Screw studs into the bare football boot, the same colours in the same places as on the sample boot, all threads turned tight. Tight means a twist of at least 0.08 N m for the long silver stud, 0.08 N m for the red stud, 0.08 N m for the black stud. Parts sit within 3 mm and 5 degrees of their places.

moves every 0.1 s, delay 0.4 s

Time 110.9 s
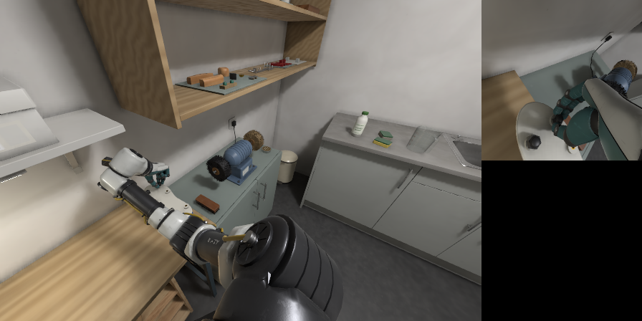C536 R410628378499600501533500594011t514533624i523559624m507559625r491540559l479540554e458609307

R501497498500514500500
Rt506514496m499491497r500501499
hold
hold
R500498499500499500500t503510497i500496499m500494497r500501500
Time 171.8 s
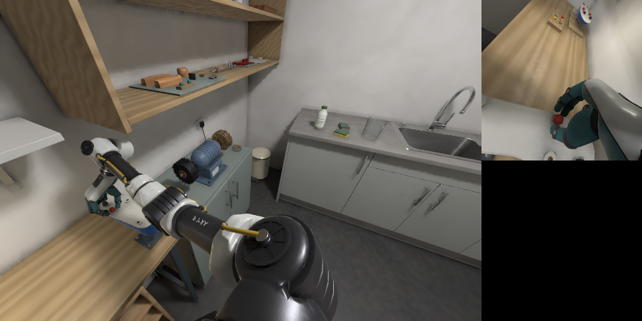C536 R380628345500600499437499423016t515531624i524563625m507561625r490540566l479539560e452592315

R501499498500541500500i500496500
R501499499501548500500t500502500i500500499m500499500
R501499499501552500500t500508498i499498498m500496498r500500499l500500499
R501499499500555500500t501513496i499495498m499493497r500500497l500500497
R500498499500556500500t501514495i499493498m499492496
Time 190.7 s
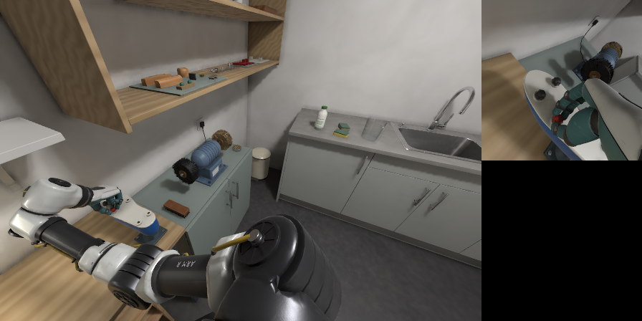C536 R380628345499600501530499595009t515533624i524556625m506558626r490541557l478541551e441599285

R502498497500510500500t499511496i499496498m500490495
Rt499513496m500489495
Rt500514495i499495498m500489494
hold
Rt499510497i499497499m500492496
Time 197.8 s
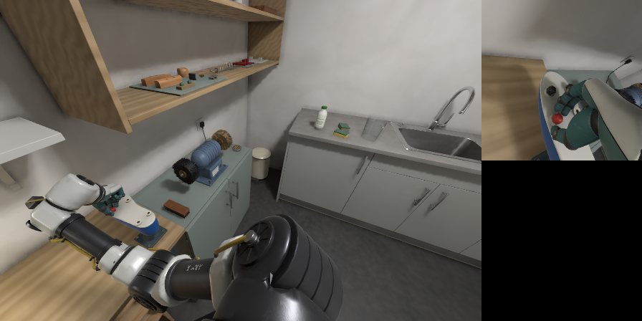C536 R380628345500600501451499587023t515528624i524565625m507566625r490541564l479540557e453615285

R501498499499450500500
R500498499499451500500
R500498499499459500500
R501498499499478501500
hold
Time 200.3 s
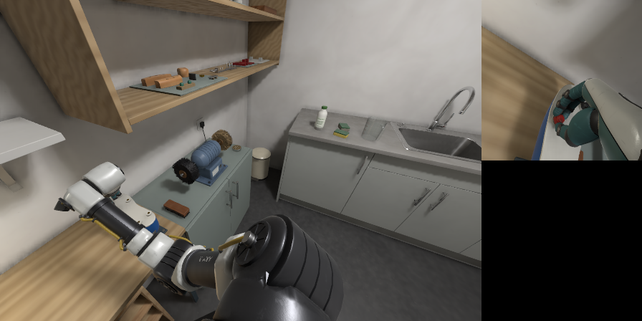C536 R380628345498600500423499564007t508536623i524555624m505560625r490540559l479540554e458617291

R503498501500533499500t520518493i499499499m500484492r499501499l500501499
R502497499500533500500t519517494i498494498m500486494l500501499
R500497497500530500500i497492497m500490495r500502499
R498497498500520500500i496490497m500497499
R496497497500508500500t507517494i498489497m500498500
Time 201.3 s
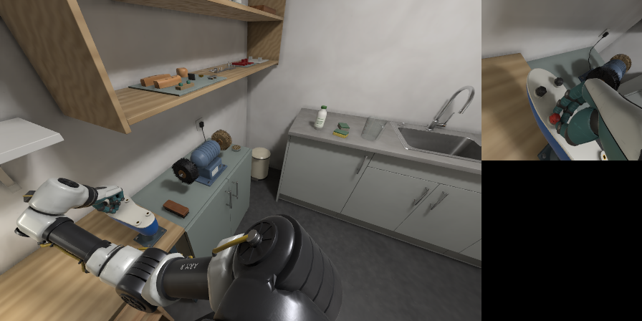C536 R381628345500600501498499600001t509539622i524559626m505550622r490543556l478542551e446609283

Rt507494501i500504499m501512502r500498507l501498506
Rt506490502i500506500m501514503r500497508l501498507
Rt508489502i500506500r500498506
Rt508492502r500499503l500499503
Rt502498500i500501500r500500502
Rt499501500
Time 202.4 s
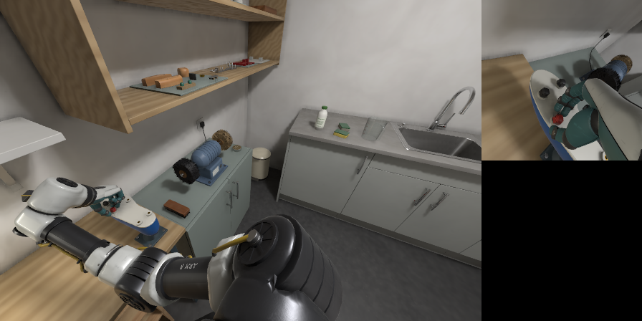C536 R380628345500600501498499600022t515528625i524565625m507565625r490540566l478539559e447608283

R502476499501500501500
R508476499505501507500
R516487498508501513500
R521492497510501516500
R521492498511502517500
R521493499511502517500
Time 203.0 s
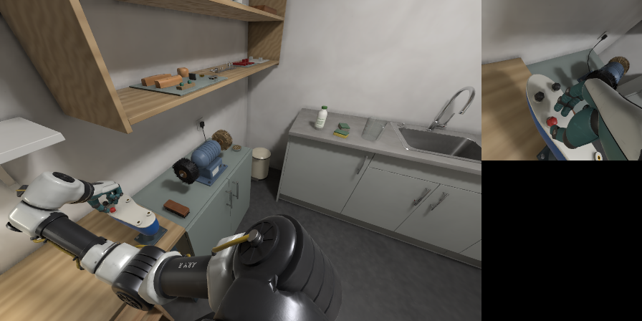C536 R381622345496600504498496600022t515528625i524565625m507565625r490540566l478539559e447608283

R522494499511502517500
R527496499512502516500
R532499500511503515500
R543505501508504511500
R548509502505505505500
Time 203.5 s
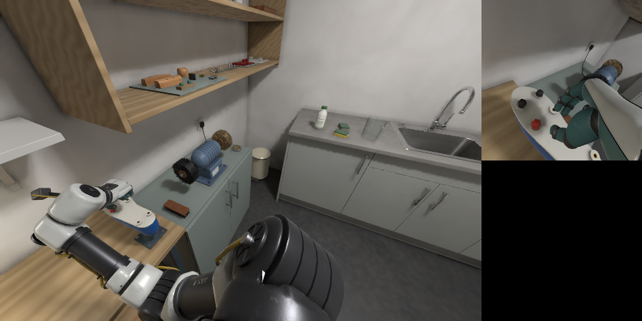C536 R390618346468592522505478597022t515528625i524565625m507565625r490540566l478539559e461623274

R533507501502504501500
R512502500
hold
hold
R499499499
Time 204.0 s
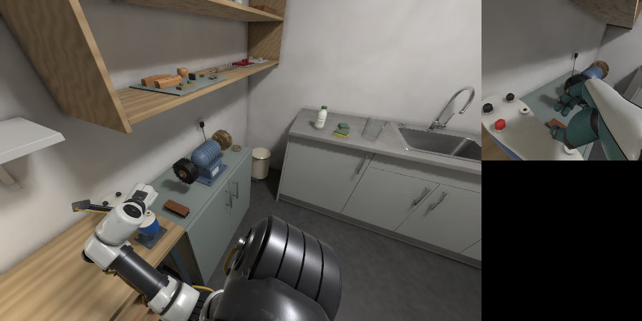C536 R409620348456582536515468593022t515528625i524565625m507565625r490540566l478539559e480634269

hold
hold
R501499500
hold
hold
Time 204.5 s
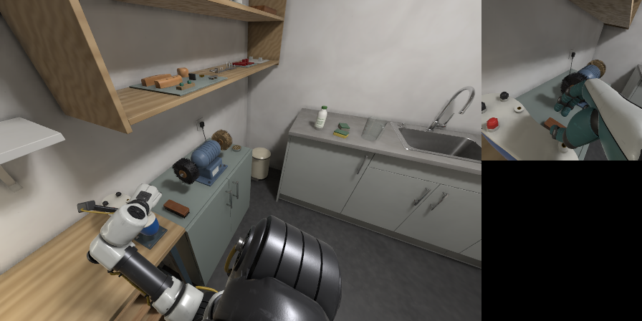C536 R409621348457583536516468593022t515528625i524565625m507565625r490540566l478539559e480634269

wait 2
B502503506
B505509517
B508516531
B511522543
B514527553
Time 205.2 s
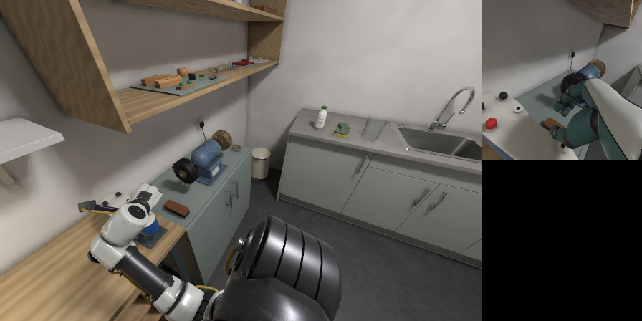C536 R409621348457583536516468593022t515528625i524565625m507565625r490540566l478539559e480635269

B517532562
B518536570
B519539576
B520541580
B520542581
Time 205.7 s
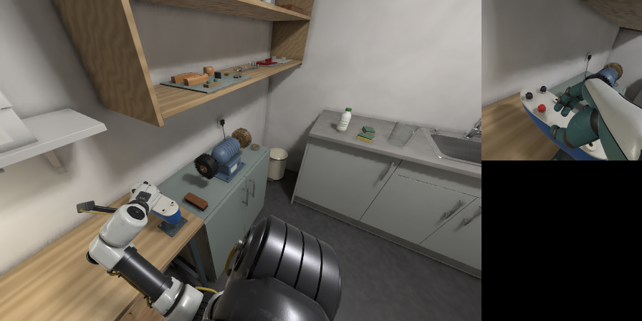C536 R409621347456583536516468593022t515528625i524565625m507565625r490540566l478539559e477634267

B520542579
B519540576
B518536570
B516531562
B513526552
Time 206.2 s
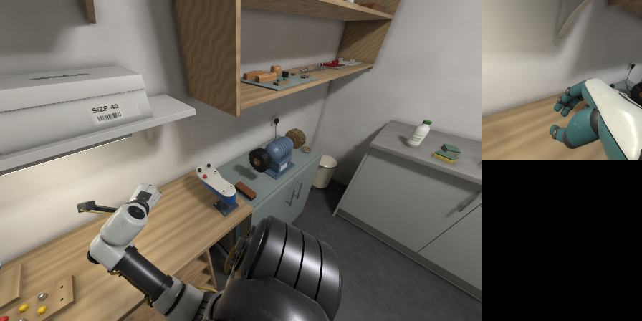C536 R409621347457583536516468593022t515528625i524565625m507565625r490540566l478539559e477634267

B510521541
B508515530
B505509517
hold
hold
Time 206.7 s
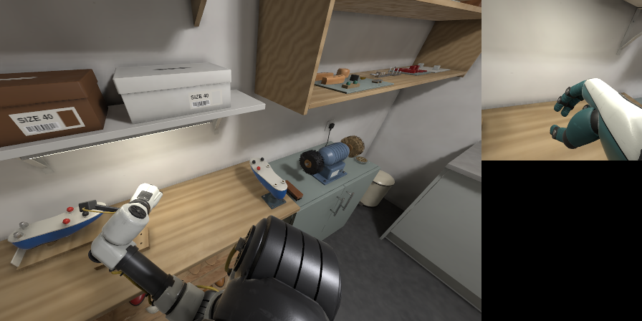C536 R410621348457583536516468593022t515528625i524565625m507565625r490540566l478539559e481635269

hold
hold
hold
hold
R490508495496500495500
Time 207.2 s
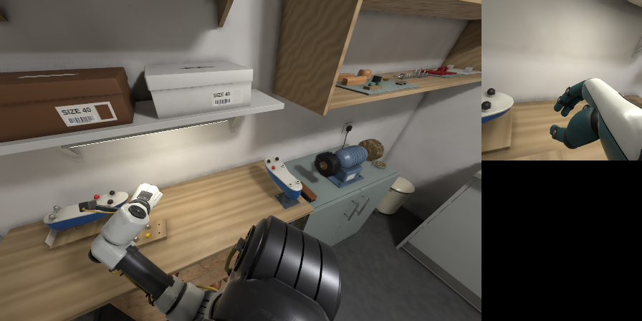C536 R410621348457583536516468593022t515528625i524565625m507565625r490540566l478539559e481635270

R481518492492500490500
R475523490490500487500
R475523489490500487500
R475523489490500487500
R476523489489500487500
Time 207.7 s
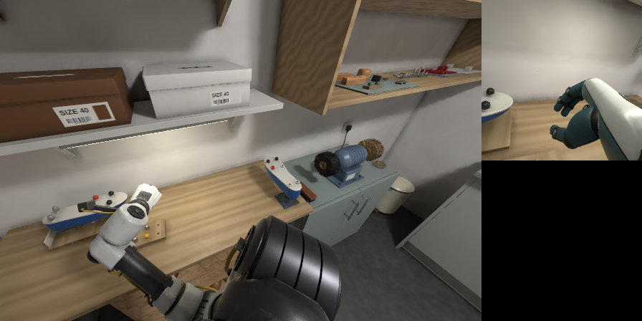C536 R407624347460586533514471595022t515528625i524565625m507565625r490540566l478539559e476633269

R476523490489500487500
R476523490490500487500
R475524490490500487500
R477522490491500488500
R486513493494500492500
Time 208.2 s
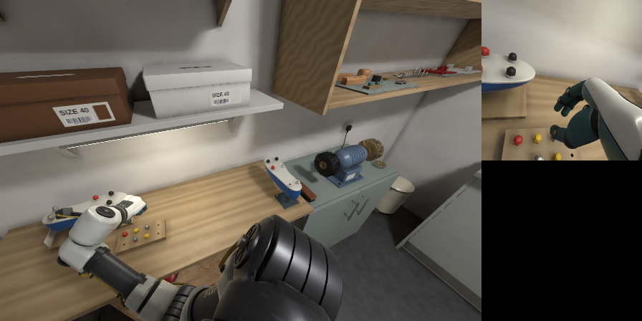C536 R395637342482597515509486599022t515528625i524565625m507565625r490540566l478539559e463625272

hold
hold
hold
R500498499
hold
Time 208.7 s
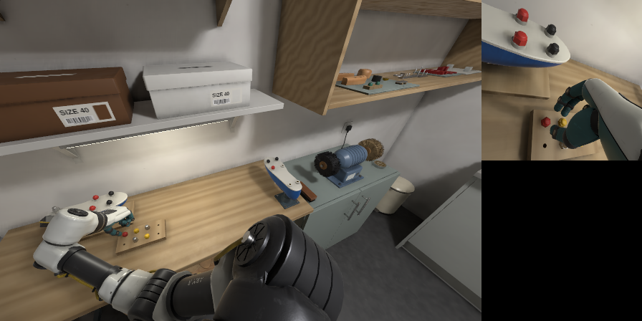C536 R386648337501600501508499600022t515528625i524565625m507565625r490540566l478539559e454617276

hold
R498504499
R496510499
R497513499
R499512499
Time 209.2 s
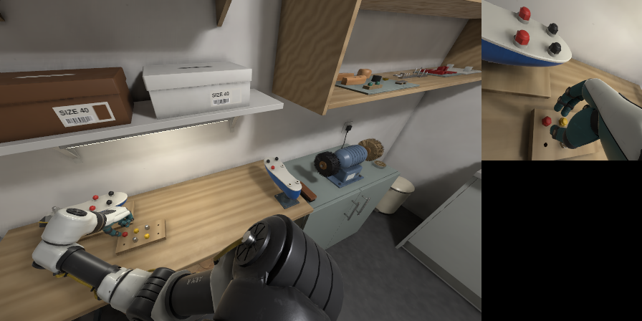C536 R386648337501600501508499600022t515528625i524565625m507565625r490540566l478539559e453617276

R500511498
R501510498
R501505499
R501501499
hold
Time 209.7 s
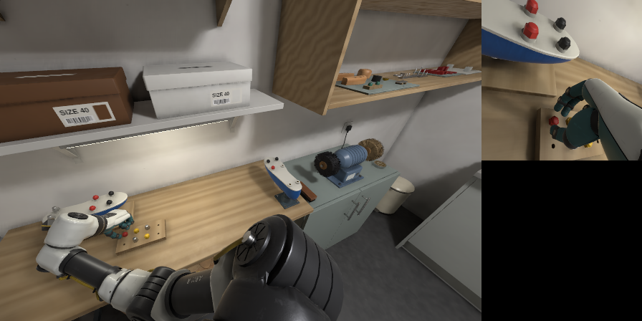C536 R384653337501600501508499600022t515528625i524565625m507565625r490540566l478539559e453617276

hold
Rt500505500i500496500m500495500
hold
Rt500506500i500496500m500494500
Rt500506499i500496500m500499499
Rt500506499i500496500m500500499
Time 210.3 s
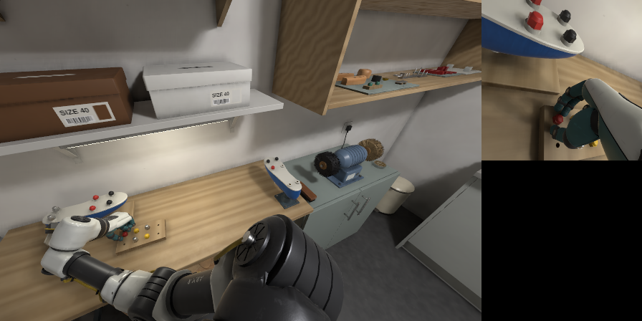C536 R384656337500600501508499600022t515529625i524565625m507565625r490540566l478539559e454617276

Rt500502499i500496500
Ri499495500
Rt500504499i499499500m500498500
Rt501509498i499498499m499496499r500500498l501500499
Rt501513496i499497498m499494498r500500497l501500497
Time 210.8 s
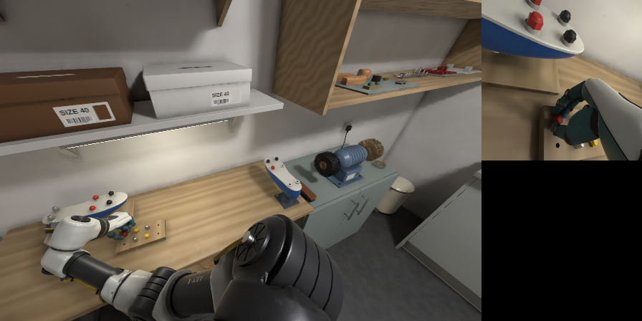C536 R384656337500600501508499600012t515533625i524559625m507562625r490540566l478539559e454617276

R501498499i499495498
R500496499m500494497r500500497l501500497
R500493499r500500497l501500497
R500489499t500507498i499496499m500495498r500500497
R502482500r500500497l500500498
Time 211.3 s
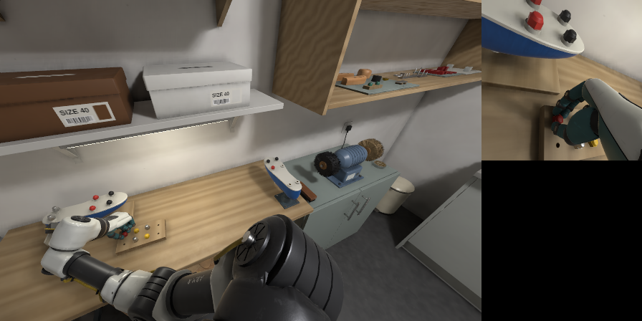C536 R384656337500600501508499600010t515535624i524558625m506561626r490540564l479539558e454617276

R505471502500499500500r500500497l500501498
R512466508500495500500
R523469517500490500500
R532475524500487500500r499501499l500501499
R537477528500485500500
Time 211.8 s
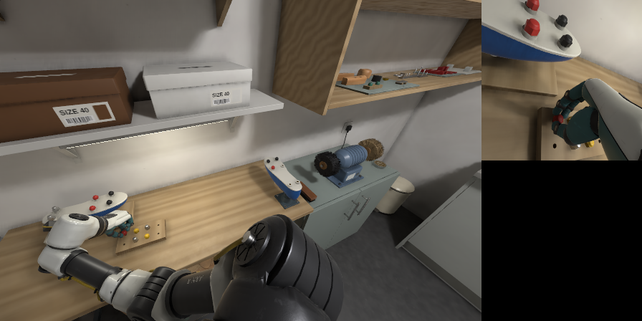C536 R385651338500600501508499600010t515535624i523558625m506561625r491540560l479539554e453617276

R539478529500484500500t500509498
R540479531500483500500t500510497i499495498m500494498r500501499l500501499
R540480531500483500500t500511497
R541479532500483500500r500501499
R540479531500484500500r500501499
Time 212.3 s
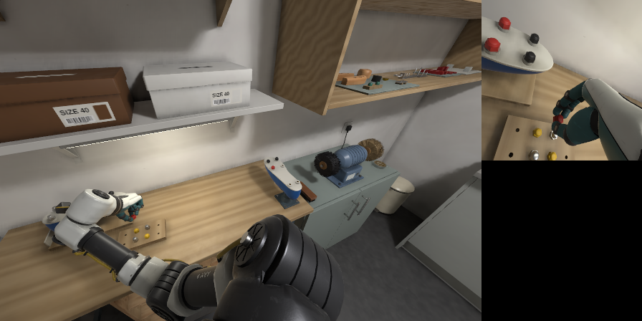C536 R398637349500600501488499599010t515535624i523558625m506561625r490541558l479541552e464624286

R540479531500484500500m500494497
R537481528500485500500t499508498i500497499m500495498r500502499
R532483524500486500500i500496499
R529485520500488500500t499510497m500494498
R522488515500491500500t500511496
